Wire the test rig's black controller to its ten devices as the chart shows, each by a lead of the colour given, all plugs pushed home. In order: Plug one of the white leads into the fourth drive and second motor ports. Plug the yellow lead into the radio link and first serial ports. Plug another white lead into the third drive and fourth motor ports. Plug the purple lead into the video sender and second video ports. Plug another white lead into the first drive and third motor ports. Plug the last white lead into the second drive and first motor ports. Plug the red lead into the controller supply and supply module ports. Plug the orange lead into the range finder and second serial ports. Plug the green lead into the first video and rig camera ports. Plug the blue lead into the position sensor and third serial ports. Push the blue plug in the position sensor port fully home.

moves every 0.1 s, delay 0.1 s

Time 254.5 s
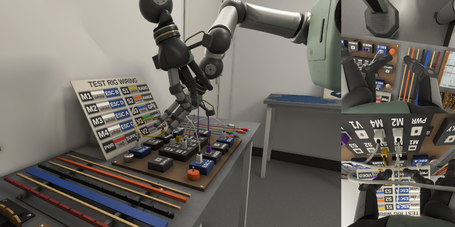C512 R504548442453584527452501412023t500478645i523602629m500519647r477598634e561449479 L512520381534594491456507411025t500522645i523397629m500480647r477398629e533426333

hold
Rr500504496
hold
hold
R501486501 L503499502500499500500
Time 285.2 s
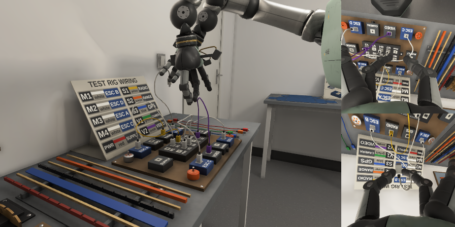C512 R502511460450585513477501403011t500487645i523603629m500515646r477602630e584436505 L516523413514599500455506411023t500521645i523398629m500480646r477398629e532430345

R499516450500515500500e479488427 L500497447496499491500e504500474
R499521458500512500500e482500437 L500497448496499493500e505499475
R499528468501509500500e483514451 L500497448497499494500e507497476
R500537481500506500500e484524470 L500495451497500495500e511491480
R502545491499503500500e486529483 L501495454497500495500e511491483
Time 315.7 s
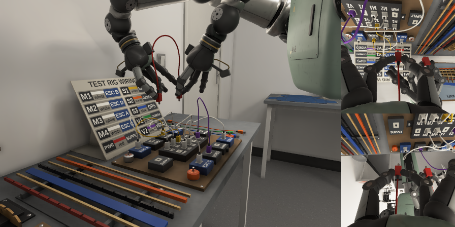C512 R490519410547585476546500589011t500485646i523602629m500512644r477603629e528436448 L510518424452585523450495413010t500515645i523397629m500487644r477398629e518416353

R501507501496498502500 L502509505500508500500
R500517502496498503500 L502518506500508500500
R500527501496499502500 L501526505500507501500
R500537500 L501535503500505500500
R501543499499500501500 L501542501e490527517
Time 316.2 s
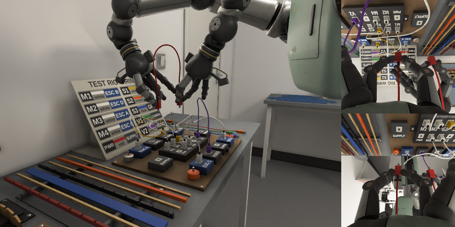C512 R490526411545585472543506590011t500485646i523602629m500512644r477603629e527442455 L510526426455585528441495419010t500515645i523397629m500487644r477398629e514421355

R502545499 L501545499e492528520
R502544499 L502543499
R502540499 L502540499
R501536499 L502535499
R501527499 L501526499e492527505
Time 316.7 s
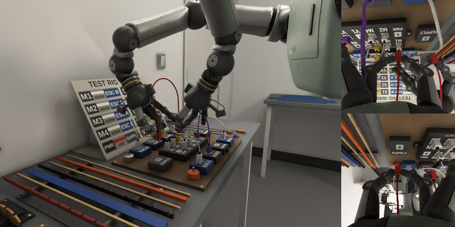C512 R490552411545585472543507590011t500485646i523602629m500512644r477603629e523459456 L510551427456585528440495420010t500515645i523397629m500487644r477398629e509439365

R501518500 L501518499e490526499
R502509500 L501509499e492518496
hold
hold
hold
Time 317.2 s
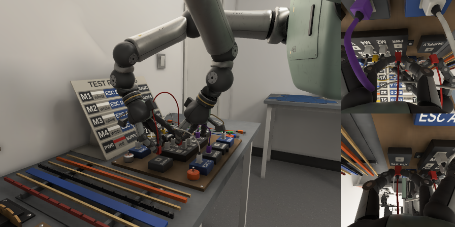C512 R490559411545585472543507590011t500485646i523602629m500512644r477603629e523463456 L510558426456585528440495420010t500515645i523397629m500487644r477398629e507446365

hold
hold
hold
R501499499
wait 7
R501502501 L501503499
R501505502501500499500 L500506499
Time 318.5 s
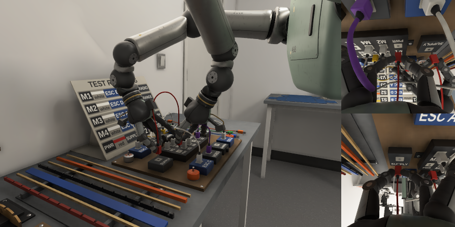C512 R489559411545585472543507590011t500485646i523602629m500512644r477603629e523463456 L510558426455585528440495420010t500515645i523397629m500487644r477398629e506447365

R501506501 L500507499
R501505500 L501506500501500500500
R502504500 L501505500
R502504500 L501504500
R502503499 L501503500
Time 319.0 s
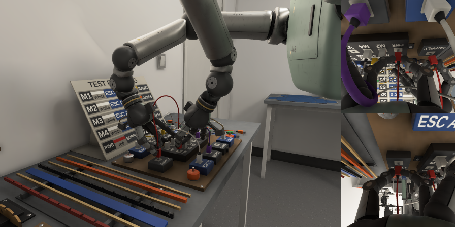C512 R489562411546585472543506590011t500485646i523602629m500512644r477603629e522465454 L509562426456585529440495420010t500515645i523397629m500487644r477398629e506449366

R502503499 L500504500
R501503500
hold
hold
hold
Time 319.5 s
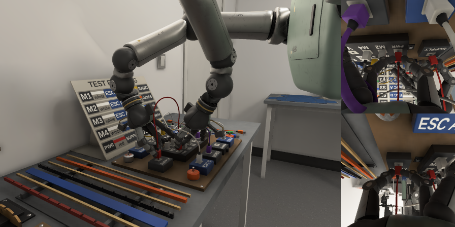C512 R489563411546585472543506590010t500484646i523602629m500512643r477603629e522465454 L509563426455585529440495421010t500515645i523397629m500488644r477398629e506450366

hold
hold
hold
R503502499t500512495i500499502m500491498r500498502 L501502499t500488495i500502502m500510497r500502502
Rt500522489i500497503m500476489r500495504 Lt500478489i500506505m500524488r500504504
R503504499t500531482i500494505m500465478r500494505 L501504499t500470482m500536478r500506505
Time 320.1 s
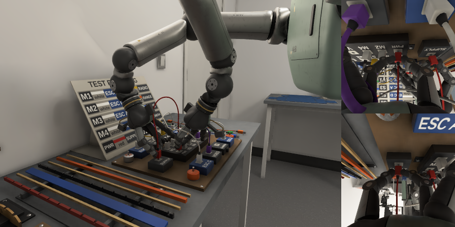C512 R489563411545585472543506590010t500485645i523602630m500513644r477601631e522465454 L510563426455585529439495421010t500515645i523399631m500487644r477399630e506450366

R503506499501500500500i500494505m500464478r500494505 L500506499500500499500i500506505r500506505
R503508499i500494505r500494505 L500507499t500471484i500506505r500506505
R503509499t500528484i500494505r500493505 L499508499501500499500t500472484i500507505r500506505
R503510499501500499500i500494505r500493504 L499509500i500507505r500507505
R503511498i500493505r500493504 L499509500i500507504
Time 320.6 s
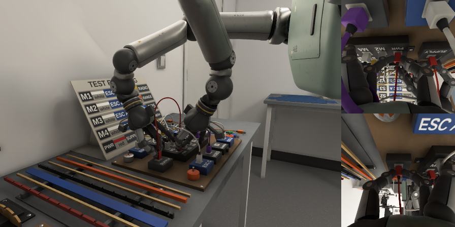C512 R490564411545585473544505590009t500487644i523596635m500514644r477592637e522466453 L509564426456585530439497421009t500513644i523408638m500486644r477406636e505451365

Rr500493504 L500507500500500499500i500507504
R504507499r500493504 Lr500507504
Ri500493504r500493504 Li500507504
Rr500494503
hold
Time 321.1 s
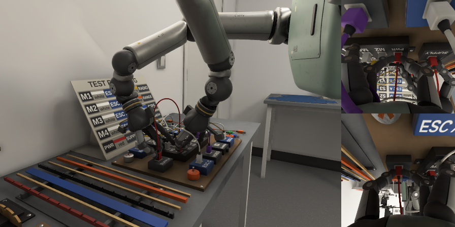C512 R489565411546585474543504590009t500487644i523593637m500514644r477582643e522467451 L509564426457585531439498421009t500513644i523414641m500487644r477408637e504452364

Ri500493504r500497501 Lr500507504
hold
hold
R504505499t500525486i500496503m500467481r500502499 L499506500t500475486i500502501m500534481r500505503
R504504499t500512494i500501499m500481492r500512494 L499504500t500487494i500496497m500520492r500498499
R504502499t500497500i500505497m500499501r500516491 L499502500t500501500i500491494m500502501r500492494
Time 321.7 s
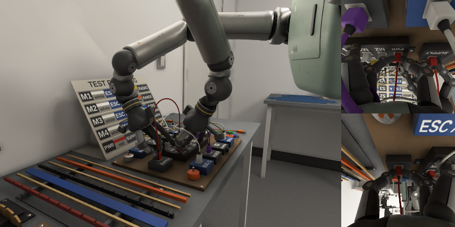C512 R489565411546585474543504590009t500487644i523592637m500514644r477579644e522467451 L509564426457585532439499421009t500513644i523415642m500487644r477408637e504452363

R504500498t500492501i500507494m500506503r500518488 L499500500t500506501i500492495m500495503r500491493
Rt500492501i500506496m500507503r500515489 Lt500507501i500486490m500494503r500491493
R502498499500500500500t500492501i500506495m500507502 L501498499t500507501r500495496
R502495500t500497500i500507494m500503500r500504497 L503495498t500503500m500496501
R501493500i500504497m500501500r500502499 L505492497
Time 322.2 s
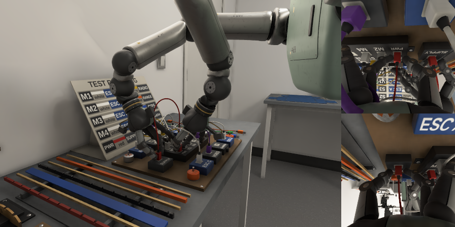C512 R490564411546585474543504590026t500478645i523602630m500521647r477602630e522466452 L509564426457585530439498421022t500521645i523398630m500481647r477397629e504451363

R499488501i500502498m500499500 L507488495t500499500m500500499
R497481502i500499500m500499500 L509483493e503485498
R495474502i500499501 L511477492
R495470503 L513472492m500501500
R495471503 L511472492
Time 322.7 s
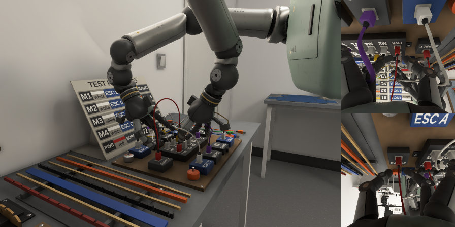C512 R488555412546585474543504590025t500478645i523603629m500520647r477603629e522461452 L513555423457585530439498421021t500520645i523398630m500481646r477397629e506445363

R496476503 L508476494
R497485502 L505485497
hold
hold
hold
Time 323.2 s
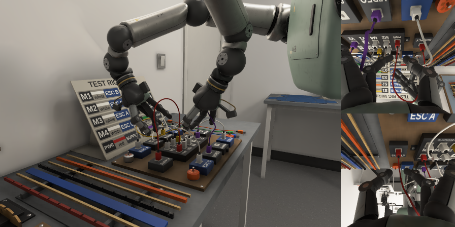C512 R486546413546585474543504590025t500478645i523603629m500520647r477603629e523454450 L516546421457585530439498421021t500520645i523398630m500482646r477397629e507437360

hold
hold
R500490500 L501495494
R496479502 L500489489
R494471503 L499484485e499486482
R494469503 L499482483e500484479
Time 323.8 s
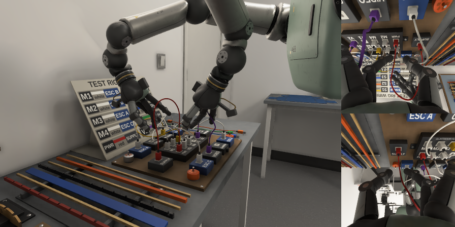C512 R484542414546585474543504590025t500478645i523603629m500520647r477603629e523452449 L516544419457585530439498421021t500520645i523398630m500482646r477397629e507435358

R495471503 L499481481
R496476503e504485487 L498481480
R498486502e502492492 L498480481
Re500499496 L499481483
R502500500 L499484485
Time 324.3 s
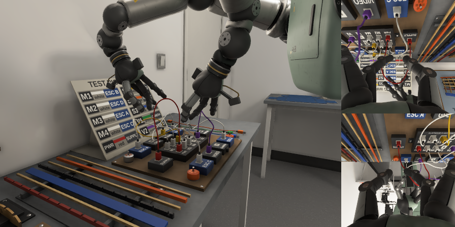C512 R481529415546585474543504590025t500478645i523603629m500520647r477603629e525443444 L514534409457585531439498421021t500520645i523398630m500482646r477397629e507427345

L499488489
L500493494
L501497498
hold
hold
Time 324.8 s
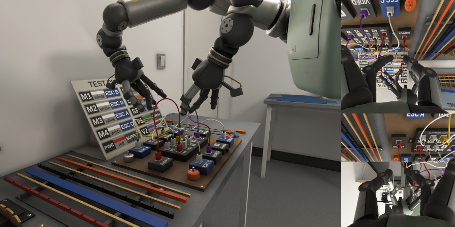C512 R481529415546585474543504590025t500478645i523603629m500520647r477603629e525443444 L513529404457585531439498421021t500520645i523398630m500482646r477397629e508423338

hold
hold
R500489502 L501489500
R499479505501499501500 L502479500499499498500
R501476510503497504500 L503477499497497495500
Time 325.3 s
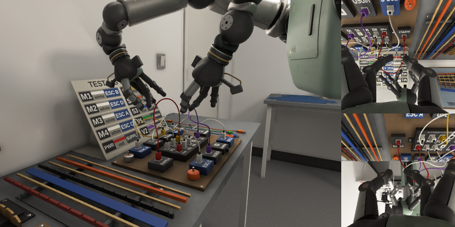C512 R480526416546585474543504590025t500478645i523602629m500520647r477603629e526442443 L513526404457585530439498420021t500520645i523398630m500482646r477397629e509422337

R505479515505494508500 L503479499495495491500
R506485522506492512500 L504485500493493487500
R505492527507489515500 L506491501492491483500
R500496530508488517500 L506496500491489481500e497505497
R494497530508488518500 L505498499491489480500e495507499
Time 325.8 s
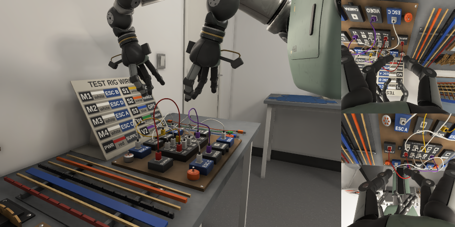C512 R481518427530595490529501596025t500478645i523602629m500520647r477603629e532429452 L516518403475596516450501414021t500520645i523398630m500482646r477397629e510418330

R488498529508487520500 L505499498492488479500
R484499529507487520500e512494530 L506499497494488479500
R482499528505488520500e511502534 L506499497495488479500
R481499528504489519500e511505534 L505500498495488478500
R483499525503491517500e510505528 L505500498496488478500
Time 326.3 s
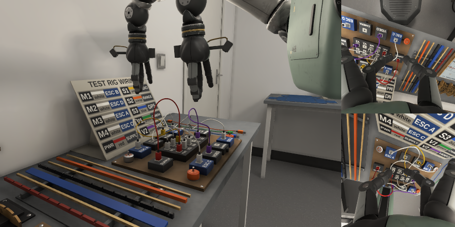C512 R472518444495600505507495600025t500478645i523602629m500520647r477603629e541423469 L519518401513599501472505404021t500520645i523398630m500482646r477397629e506424328

R487499518503493513500e508503520 L505500497497489479500
R493499509502496507500e504502510 L505500496498489479500
R498499502 L505500495499489480500
L505501495499490483500
L504500497500493487500
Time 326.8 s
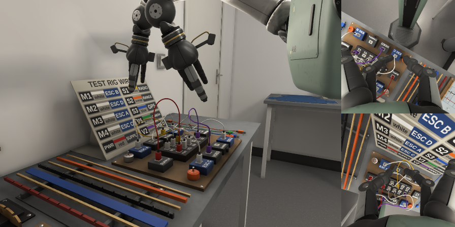C512 R467518451479598507499492600025t500478645i523602629m500520647r477603629e545424478 L522518400552585504497507400021t500520645i523398630m500482646r477397629e500438322

L503499499500496493500
hold
L502500500
L501500500500500500500
hold
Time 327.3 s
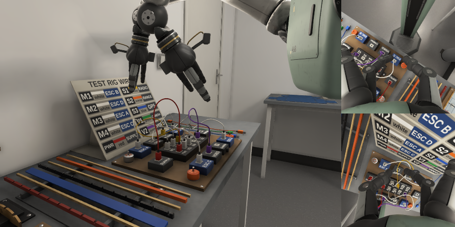C512 R467518451479598507499492600025t500478645i523602629m500520647r477603629e545423478 L523518400557582506501507400021t500520645i523398630m500482646r477397629e499440321

B501495493
B502485481
B502474467
R503500507499500501500 B503464454
B503455443
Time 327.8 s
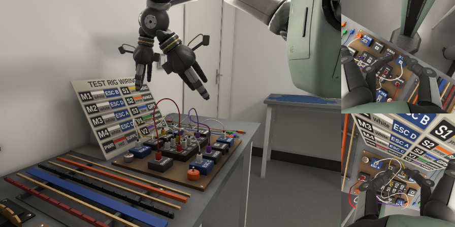C512 R473518467480598510506491599025t500478645i523602629m500520647r477603629e551424487 L525518412558582503494508401021t500520645i523398630m500482646r477397629e496440333

B503450436
B503445430
B504444426
B503444426
B503444427
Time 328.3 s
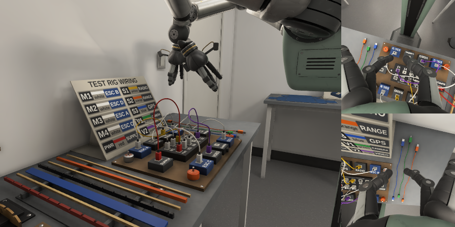C512 R512518534483598514534492594025t500478645i523602629m500520647r477603629e596423533 L546518467556582486466507406021t500520645i523398630m500482646r477397629e497440402

B503448434
B503456442
B503463451
R498498495 B502473464
B502482477
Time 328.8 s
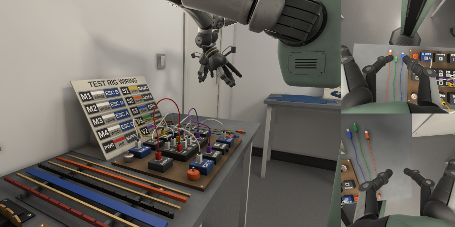C512 R550518572485598517551493586025t500478645i523602629m500520647r477603629e628423553 L570518500552582475448507415021t500520645i523398630m500482646r477397629e507440441

B501493490
hold
hold
hold
hold
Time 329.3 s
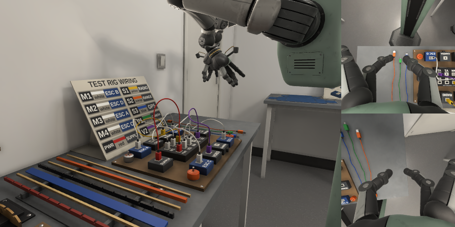C512 R554518575486597518554492584025t500478645i523602629m500520647r477603629e635423557 L573518503551582474446507416021t500520645i523398630m500482646r477397629e510440450

hold
hold
hold
hold
R497510500503500504500 L500512502498500497500t500502500m500498500
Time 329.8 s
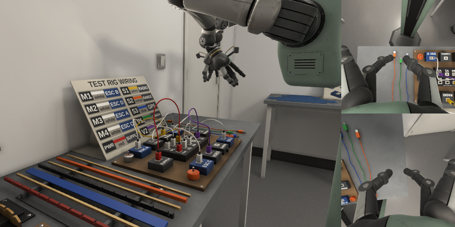C512 R555518576486597518554492584025t500478645i523602629m500520647r477603629e636423557 L573518503551582474446507416021t500520645i523398630m500482646r477397629e510440451

R493523502506499509500e505520515 L500525506496500494500
R490534504507498513500e508530521 L500537509495501492500
R487540505509498516500e509538524 L499543512494501490500
R486544505510498517500e508544523 L499547512494500489500
R486544504510498518500 L499549511494500489500
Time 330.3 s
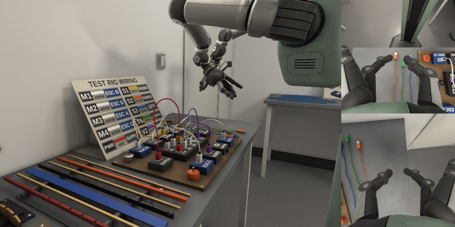C512 R549534579467590529553492584025t500478645i523602629m500520647r477603629e639435565 L573536508562571466446507416024t500522645i523398630m500480647r477397629e512451459

R486544503511498518500e506546516 L499550510494500490500
R486541503510498517500e506550514 L499546510494500491500
R489536503508499515500 L499542507495500493500
R492528502507499512500 L500537505497500495500
R495514500505499508500 L500527502499500497500
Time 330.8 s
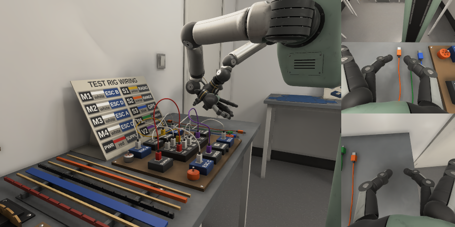C512 R541556582443571542553493585025t500478645i523602629m500520647r477603629e641458573 L572561513573555459447507415024t500522645i523398630m500480647r477397629e524470475

R498503499 L500519499
L500510498
R500499499500500500500
hold
L500499499500500500500
hold
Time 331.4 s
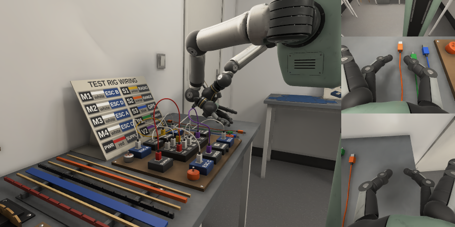C512 R540559582440567544553493585025t500478645i523602629m500520647r477603629e642463573 L572568514574553458447507415024t500522645i523398630m500480647r477397629e529478479

hold
hold
L510503492
L519506487
L523507485500499500500
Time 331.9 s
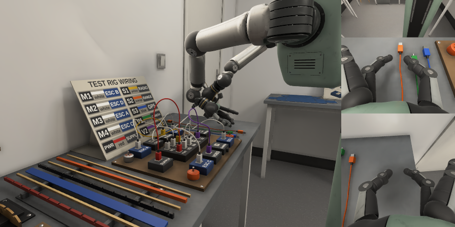C512 R540559582439567543553493585025t500478645i523602629m500520647r477603629e642463573 L575569512574553458447507415024t500522645i523398630m500480647r477397629e528478478

L521507486
L514507490
L507507495
L504504500
L503501502
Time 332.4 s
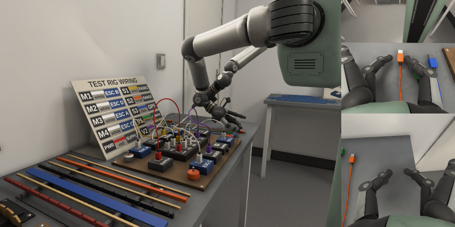C512 R540559582440567543553493585025t500478645i523602629m500520647r477603629e642463573 L583573508574553459448507415024t500522645i523398630m500480647r477397629e524484474

L501500500
L499501496
L499503496
L500504498
L500503499
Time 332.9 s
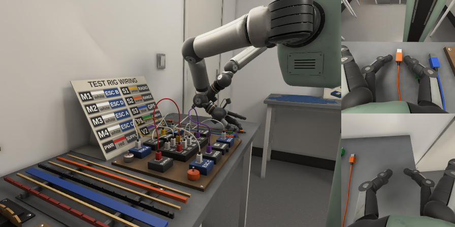C512 R540559582440567543553493585025t500478645i523602629m500520647r477603629e642463573 L583575508574553459448507415024t500522645i523398630m500480647r477397629e525485474

hold
hold
hold
hold
Lt500500501m500513497
Lt500491500m500516494
